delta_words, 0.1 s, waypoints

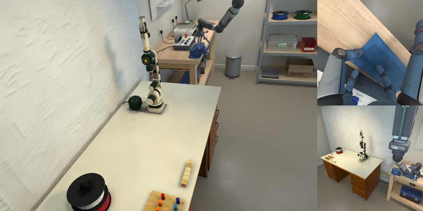R 383 978 2636, -5 100 8, -43 5 -90, 51, tips 0 -34 147, 114 0 129, 0 34 147, -58 0 147. Base. Camera 1894, -7 57 82, 99 12 0

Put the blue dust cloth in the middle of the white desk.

R down 20 near 2 tipaway 0 close 1t500500500i500500500m500500500r501500500
